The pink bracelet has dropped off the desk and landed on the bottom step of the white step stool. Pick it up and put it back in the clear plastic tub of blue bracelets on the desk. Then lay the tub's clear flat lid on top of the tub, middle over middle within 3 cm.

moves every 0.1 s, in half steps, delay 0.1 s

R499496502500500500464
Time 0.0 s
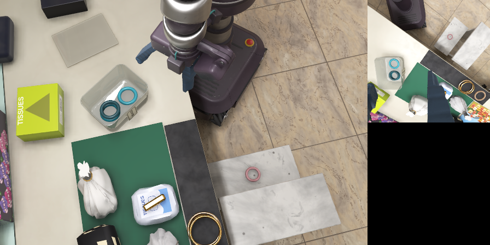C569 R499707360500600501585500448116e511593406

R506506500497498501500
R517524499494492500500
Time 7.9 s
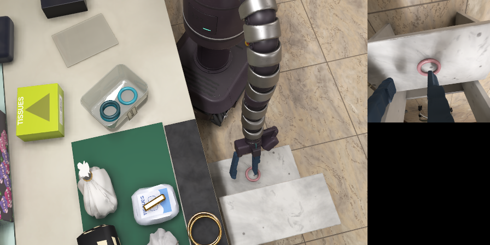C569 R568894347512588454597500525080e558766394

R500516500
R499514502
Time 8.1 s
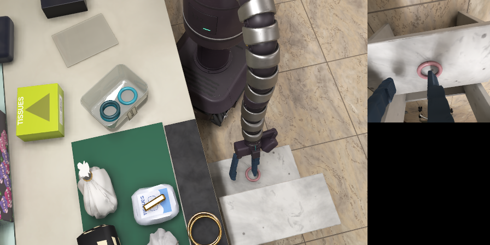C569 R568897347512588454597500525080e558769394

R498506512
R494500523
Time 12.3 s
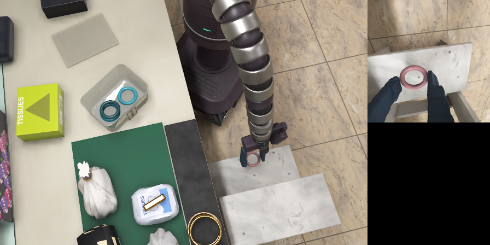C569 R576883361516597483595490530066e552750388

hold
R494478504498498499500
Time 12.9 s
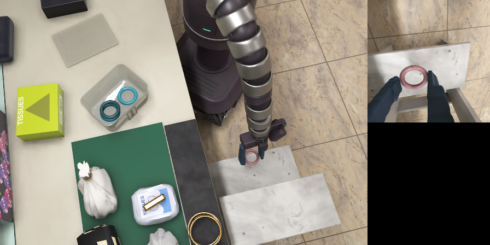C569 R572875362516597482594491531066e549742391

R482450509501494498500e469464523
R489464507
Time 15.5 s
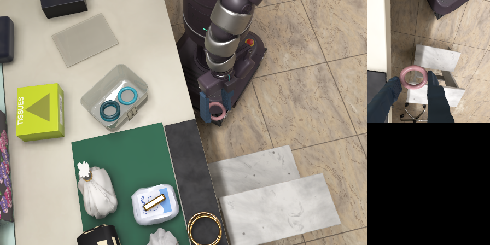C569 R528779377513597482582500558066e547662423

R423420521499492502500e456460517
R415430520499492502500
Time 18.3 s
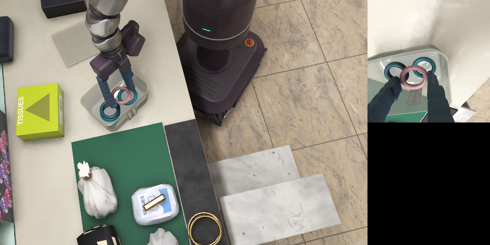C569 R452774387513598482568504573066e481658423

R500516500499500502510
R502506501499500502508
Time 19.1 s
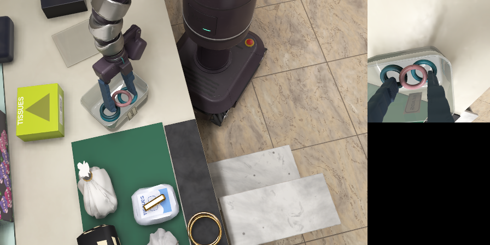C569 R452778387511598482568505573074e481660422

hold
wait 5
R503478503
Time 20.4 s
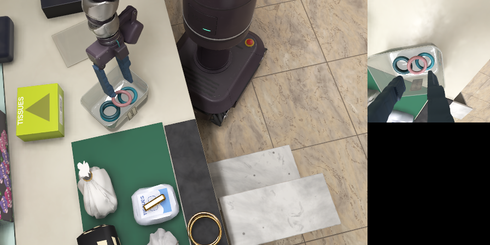C569 R451758390511598482566506575048e486650427

R437484574504478508500
R430500582504476508500
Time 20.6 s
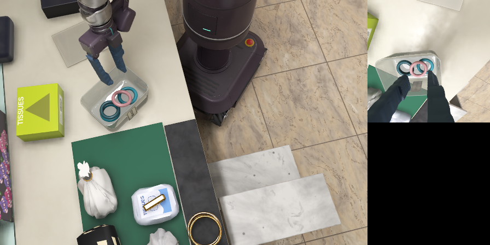C569 R445754397510598484560507580045e485646431

R432504583505474510500
R431510580505474510500e457506528
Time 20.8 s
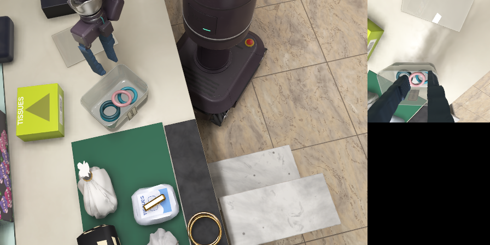C569 R438754406509599486552508585045e479645435

R429516578505476510500
R431526574508476509500
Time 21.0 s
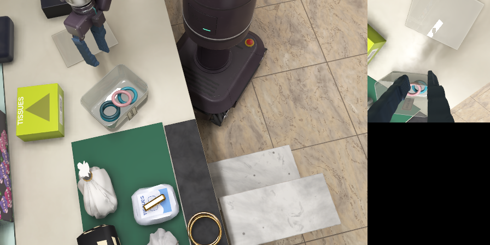C569 R430756415507599488543508590045e473645439

R431538572508474509500
R432550564508476509500
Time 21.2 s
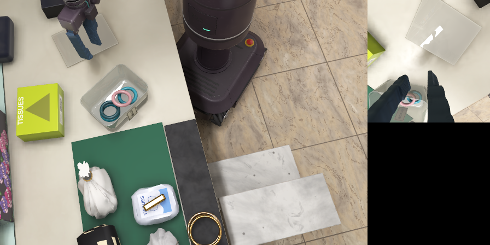C569 R423759423505599491534507594045e467647442

R434556558508476509500
R438556551508478507500e449546508
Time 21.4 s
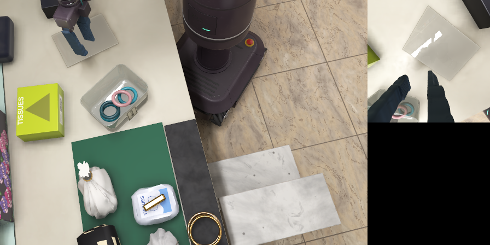C569 R415766430504600494525505597045e460650445

R445556545508480507500
R455542533506484508500
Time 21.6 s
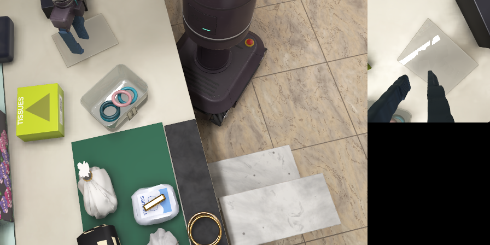C569 R408772435503600497517502598045e453655447

R473528523504490506500
R488510511
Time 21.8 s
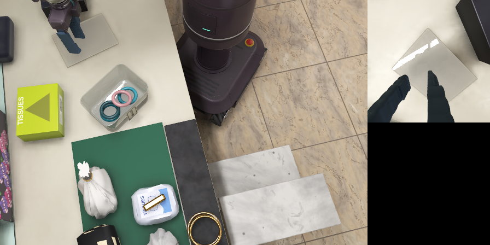C569 R404777439502600499512501599045e448659448

R497500503
hold
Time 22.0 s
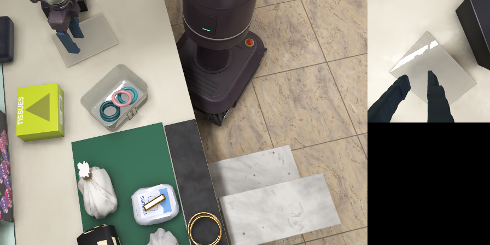C569 R403778440501600500511500599045e447661449

hold
hold
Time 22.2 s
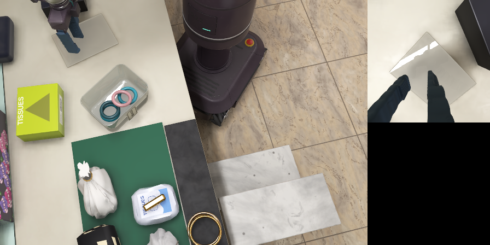C569 R403778440500600500511500599045e447660448

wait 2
R504496499
hold
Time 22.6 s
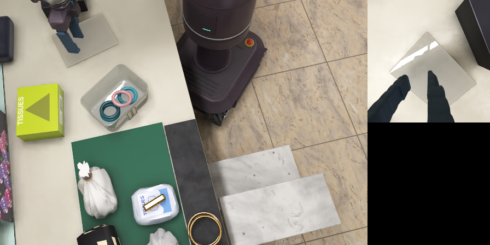C569 R403778440500600500511500599045e447660448

R503496499
hold
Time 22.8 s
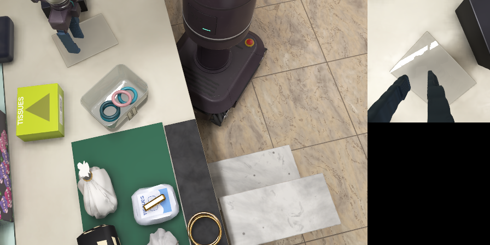C569 R403778439500600500511500599045e447660448

hold
R500508500
R498518499
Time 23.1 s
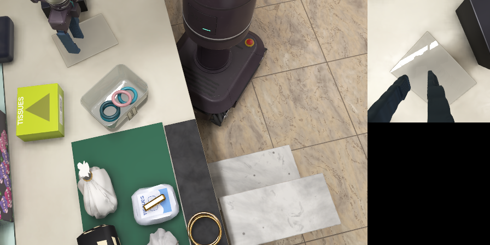C569 R403778439500600500511500599045e447660448

R499518497
R501514498
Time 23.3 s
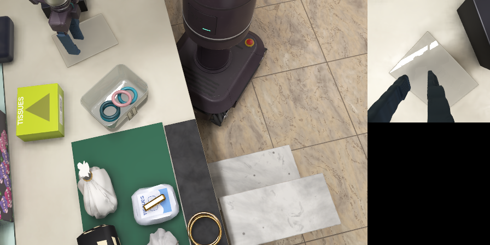C569 R403780439500600500511500599045e446662448

R502514501
R502512501
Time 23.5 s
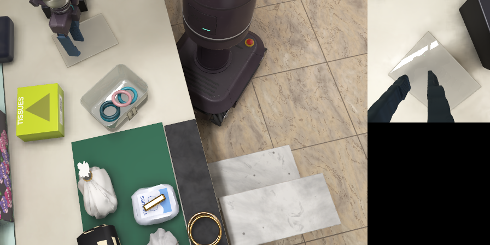C569 R403782439500600500511500599045e445663448

R502506501
R502502501
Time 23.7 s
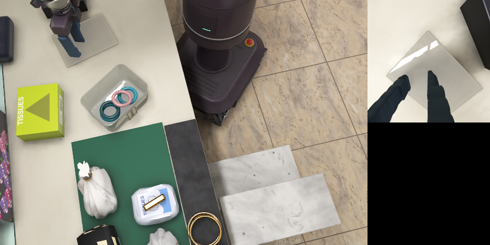C569 R403783439501600500511500599045e445664448

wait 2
R519502500
R539502498
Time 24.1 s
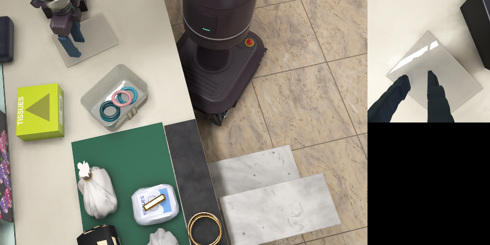C569 R403783439500600500511500599045e445664448

R556502496
R565502496
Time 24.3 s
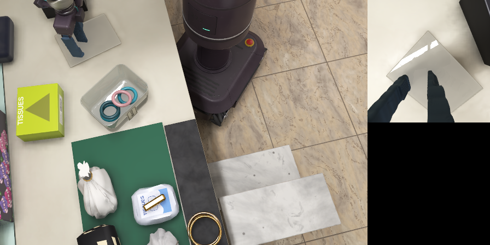C569 R406783439500600500511500599045e448663446

R571502496
R573502497e539482490
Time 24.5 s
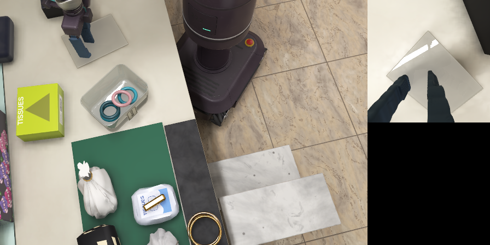C569 R413783438500600499511501599045e453661444

R575502496e534478499
R575502496e530478504
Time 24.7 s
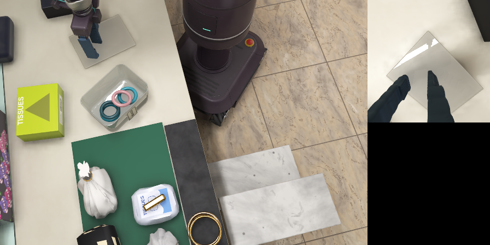C569 R420783438499600499511501599045e457658443

R571502495e530482504
R575502496e532484506
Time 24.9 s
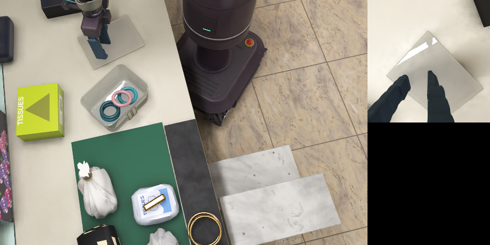C569 R428783437499600499511501599045e461656444

R575502496e532486506
R575502496e532488506
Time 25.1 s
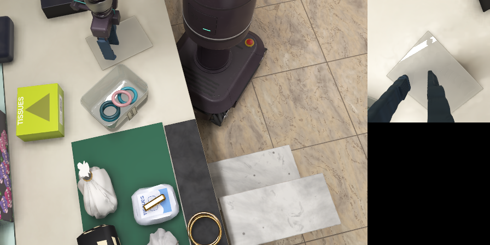C569 R435783436499600500511500599045e465653445

R571502495e534492501
R575502496e540494494
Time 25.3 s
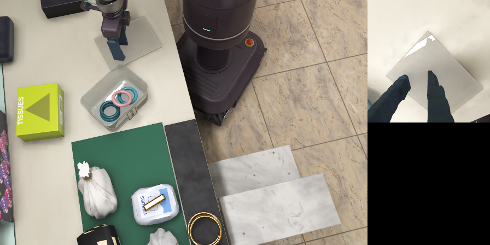C569 R443783436499600500511500599045e469652445

R573502495e543496491
R573502495e545496492
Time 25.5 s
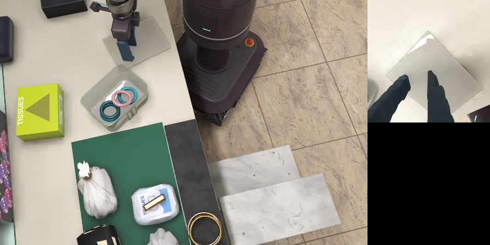C569 R451783435500600500511500599045e474651445

R573502497e544496494
R569502496e542496495
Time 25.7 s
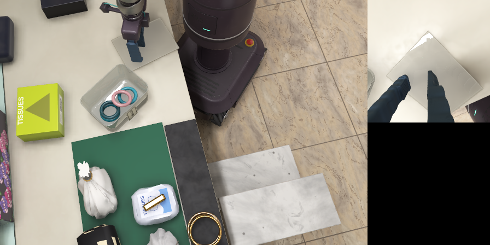C569 R459783434499600500511500599045e480650444

R559502499e533498496
R545502498e524498498
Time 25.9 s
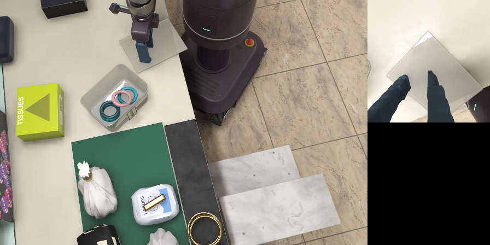C569 R466783434499600500511500599045e485649443

R524502498e511502498
R509502499e499504497
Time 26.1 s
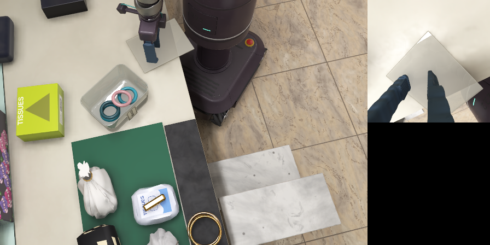C569 R471783434500600500511500599045e488649443

hold
R503502499498500499500
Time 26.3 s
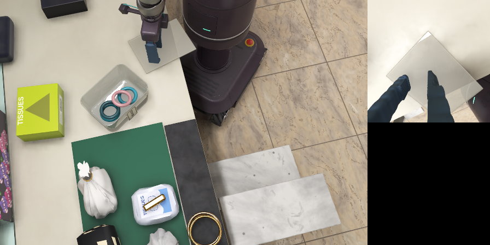C569 R472783434500600501511500599045e489649442

R503500499
R502484501503496503500
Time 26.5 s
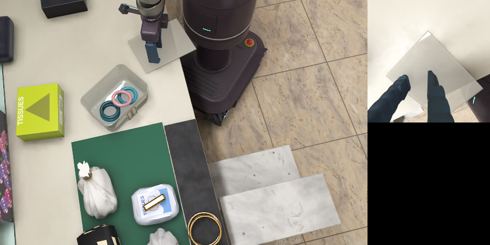C569 R472783434500600500511500599045e489649443

R506466500509492505500
R530456499516488510500
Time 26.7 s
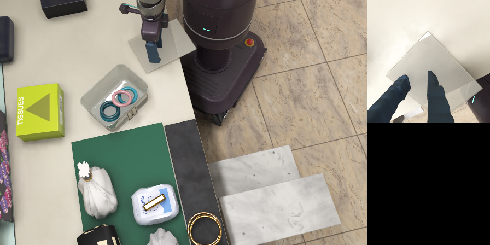C569 R472782434499600501510499600045e491648442

R556460502523484514500
R571464501526482517500e663510460
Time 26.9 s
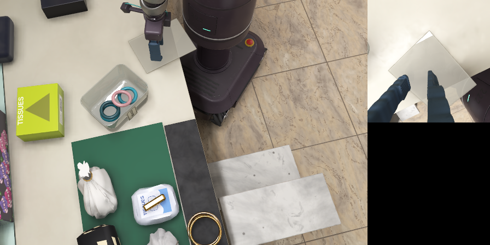C569 R475778434496600507505493600045e501646440

R575468502527482515500e663522468
R569474502528482516500e646530475
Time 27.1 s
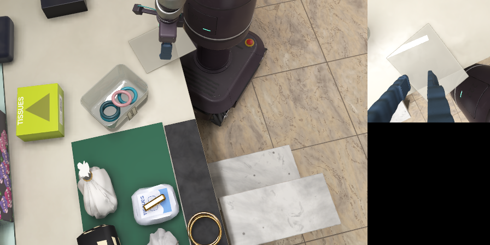C569 R482774434488598516499484599045e519646435

R560482503529482514500e622540478
R549488504529482514500
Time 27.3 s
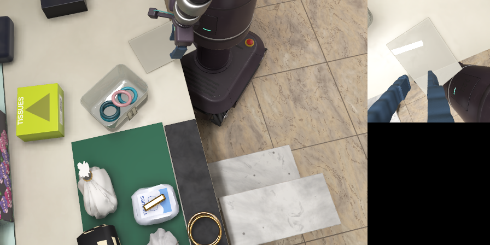C569 R490771434480595524494474596045e536649433

R544494502529482514500
R537498504529482514500
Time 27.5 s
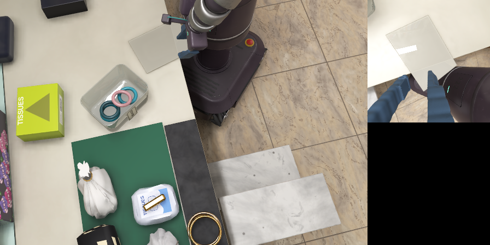C569 R495770434472590533489463592045e548655431

R530500504529482514500
R525502502527482513500
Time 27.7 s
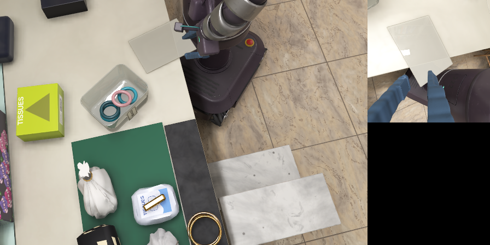C569 R499770434464584540486453587045e558661429

R522504503527482513500
R520508503527482513500
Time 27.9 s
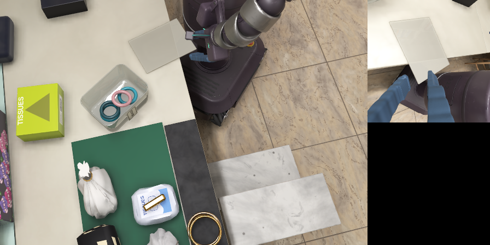C569 R502770434456577546483443580045e565667428

R516508501527482513500
R514508503527482515500
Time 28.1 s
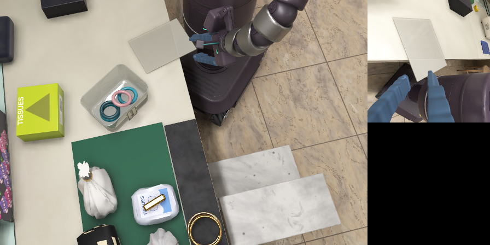C569 R504771434448569550481434572045e571674426

R512510502527484515500
R511510499527484513500e514532446
